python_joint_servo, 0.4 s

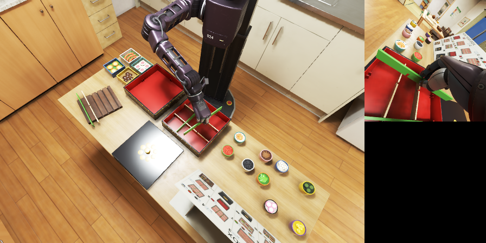R joints 101 12 -111 86 88 -32 21, 537 124 110, 5 7 -100, 53 85 8, 1, tips 12 33 104, 21 45 106, 6 47 106, -8 35 50, -18 34 45. Torso joints 590. Base. Camera 953 211 879, -42 -19 -89, -45 89 2
arm.servo_j([1.771, 0.214, -1.940, 1.501, 1.531, -0.563, 0.375])
arm.gripper.move(0.001)
arm.move_thumb(0.012, 0.033, 0.104)
arm.move_index(0.021, 0.045, 0.106)
arm.move_middle(0.006, 0.047, 0.106)
arm.move_ring(-0.008, 0.035, 0.050)
arm.move_little(-0.018, 0.034, 0.045)
torso.move(0.590)
base.move(0.000, 0.000, 0.000)

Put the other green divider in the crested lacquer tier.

arm.servo_j([1.753, 0.203, -1.941, 1.491, 1.520, -0.552, 0.367])
arm.gripper.move(0.000)
arm.move_thumb(0.013, 0.039, 0.102)
arm.move_index(0.020, 0.042, 0.105)
arm.move_middle(0.005, 0.045, 0.105)
arm.move_ring(-0.009, 0.035, 0.049)
arm.move_little(-0.017, 0.034, 0.045)
